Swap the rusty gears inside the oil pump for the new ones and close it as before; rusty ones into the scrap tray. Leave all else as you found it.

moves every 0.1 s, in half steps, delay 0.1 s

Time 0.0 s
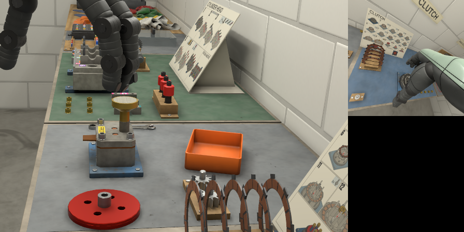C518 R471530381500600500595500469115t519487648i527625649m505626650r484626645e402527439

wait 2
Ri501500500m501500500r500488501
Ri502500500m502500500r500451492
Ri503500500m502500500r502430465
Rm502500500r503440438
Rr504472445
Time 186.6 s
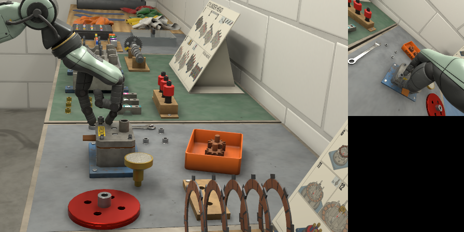C518 R465590515499600500599500515007t519538649i521575650m508552588r487549578e354556496

R524500511
R506500519
R492500527
R494500531t502500500
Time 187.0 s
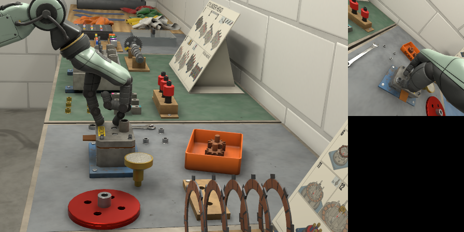C518 R468590517499600500599501515007t516538648i521575650m508552589r487549580e357556496

R501500536
R507500540t511502500
R490500533t514507500
R453500512t512513499
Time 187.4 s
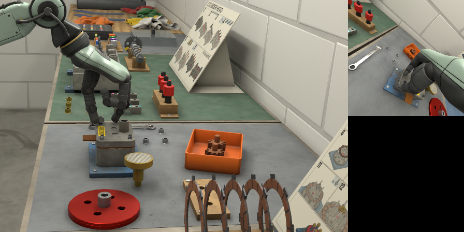C518 R468590524500600500599500515014t518531650i521575650m508552589r487549580e358556496

R444500488t502505499
R475498473t497500500
R501498468
R506502469t497499500
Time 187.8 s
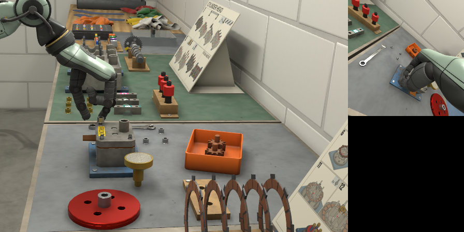C518 R460590521500600501599500515006t522539649i521575650m508552589r487549580e350555494

R499504464
R491502456i499496499
R507502465i500492498
R546502489500502500500i501491498
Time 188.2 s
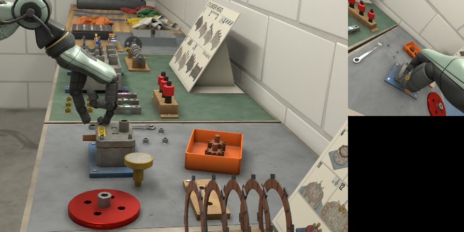C518 R461590514500600500599500515008t520538648i520578651m508552589r487549580e350555495

R557500518i500497499
R528500529i500500501
R500500530
R493498530t502500500i500502500
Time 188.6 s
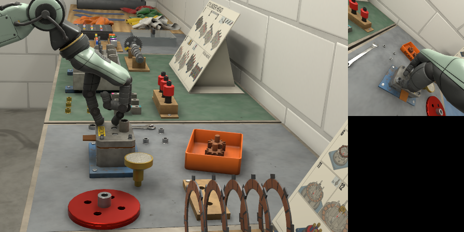C518 R469590517500600500599501514007t516537648i521573650m508552589r487549580e357556496

R496500535t506501501i500502500
R507500540t510503501i500501500
R491500536t513507500
R454500511t510512498
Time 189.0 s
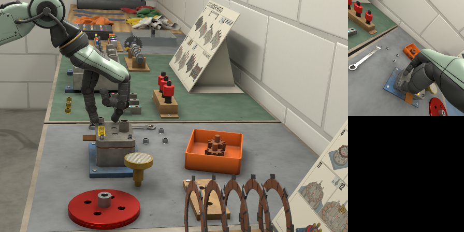C518 R467590525500600500599500515010t520535650i521575650m508552589r487549580e357556496

R444500485t502504499
R473498472t497500500
R500500470
R507502470t497499500
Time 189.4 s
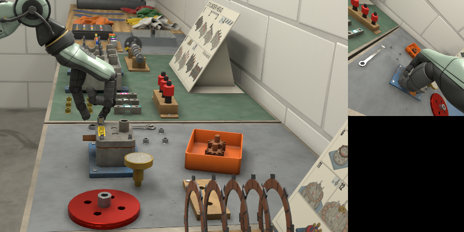C518 R460590521500600501599499515007t521538649i522576651m508552589r487549580e350555494

R502502464
R492502454
R505500464i499492498
R544500491i500491498
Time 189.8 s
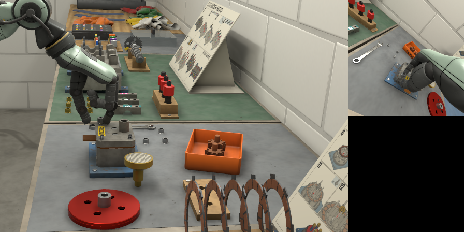C518 R461590514500600501599500515009t520538649i521578651m508552589r487549580e350555495

R557500518i500497499
R528502529i500501500
R500502530
R493498530
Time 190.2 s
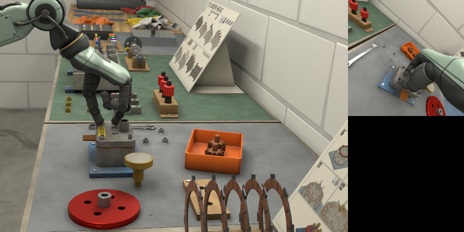C518 R469590517499600500599501515007t515537649i521573650m508552589r487549580e357556496

R497498533t507501500
R507500540t510503500
R492500534t512508499
R454500511t508512498
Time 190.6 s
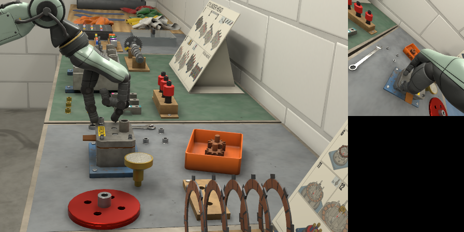C518 R468590524500600500599500515012t519533649i521574650m508552589r487549580e357556496

R444500485t501504500
R472498471t498500500
R499498469t497498500
R507502470t498498500
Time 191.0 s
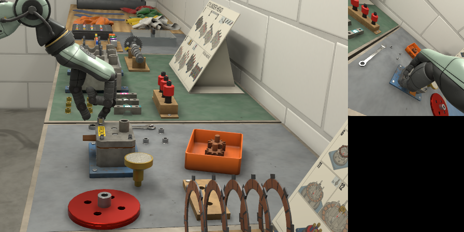C518 R460590521500600501599499515006t522539648i522575650m508552589r487549580e350555494

R503504462t498499500
R492502454
R507500465i499492499
R544500491i500491499
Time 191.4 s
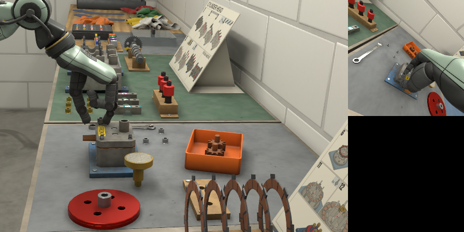C518 R461590514500600501599500515009t519538648i521579651m508552589r487549580e350555495

R558500516i500497499
R528502529i500501500
R500502530
R493498530
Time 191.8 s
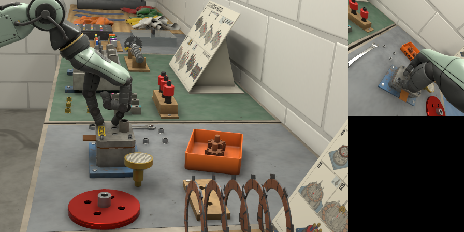C518 R469590517500600500599501515007t515537648i521573650m508552589r487549580e357556496

R496498535t507501501
R507500540t511502501
R491500536t514507500
R453500512t510512498
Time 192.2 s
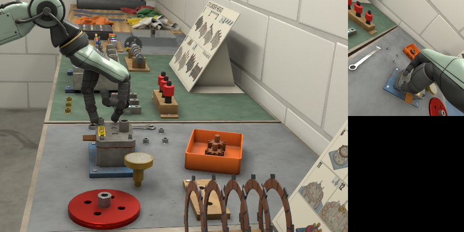C518 R467590525500600500599500515010t521535649i521575650m508552589r487549580e357556496

R444500485t502504499
R475498471t497500500
R501500468
R507502470t497499500
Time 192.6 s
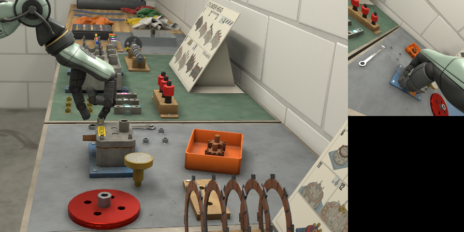C518 R460590521500600501599499515006t521538649i522575650m508552589r487549580e350555494

R502504464
R493504452t499499500
R497502460i499493498
R519500484i500491498
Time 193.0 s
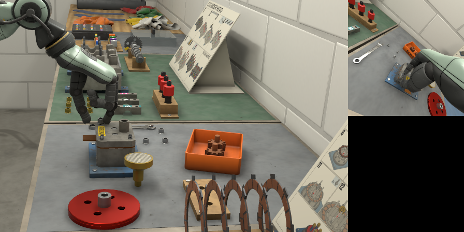C518 R461590513500600501599500515008t520538649i521577650m508552589r487549580e349555495

R534500505
R523502510i500500501
Ri500501501
hold
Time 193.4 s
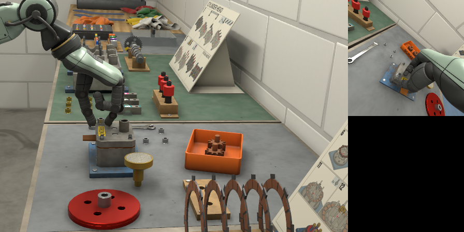C518 R465590515500600500599500515006t520537649i521573650m508552589r487549580e354556496

Ri500502500
hold
hold
hold
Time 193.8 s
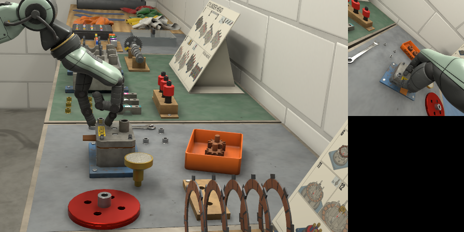C518 R465590514500600500599500515007t520537649i521574650m508552589r487549580e353556496

hold
R514498501
R528500506
R518500516
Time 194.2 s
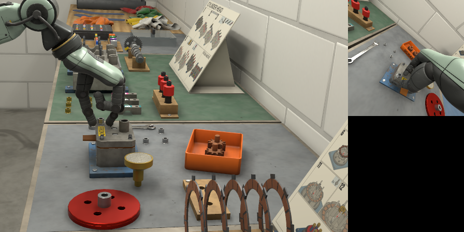C518 R467590514500600500599500515007t520537649i521575650m508552589r487549580e357556496

R499502524
R493500530
R496498535
R504500538t508502500
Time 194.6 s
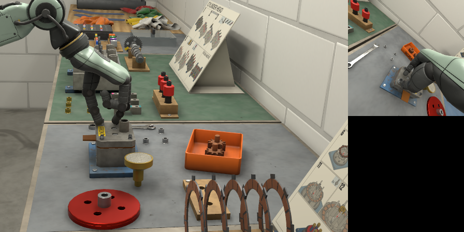C518 R467590520500600500599500515012t511532649i521575650m508552589r487549580e357556496

R504500538t511506500
R474500521t510511499
R444500495
R454498478t499501500
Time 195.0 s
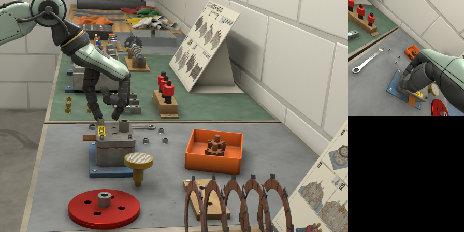C518 R464590525500600500599500515006t522538649i521575650m508552589r487549580e352556494

R487498470t497499500
R506500469
R507504468
R499504459
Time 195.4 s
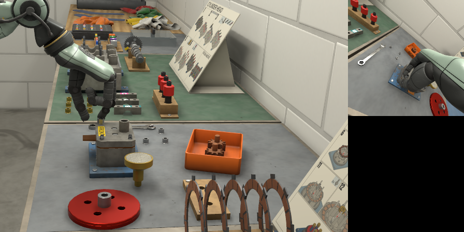C518 R460590521500600501599500516007t520538649i523575650m508552589r487549580e350555495

R497502450
R526502469i499491498
R557500501i499493499
R545500527i500498500
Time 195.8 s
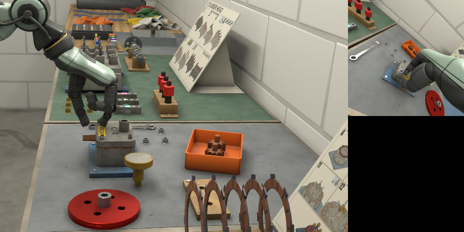C518 R464590513500600501599500515007t520538649i521575650m508552589r487549580e355556496

R512502534i500501500
R494500531i500501500
R494498531
R502500537t509502500
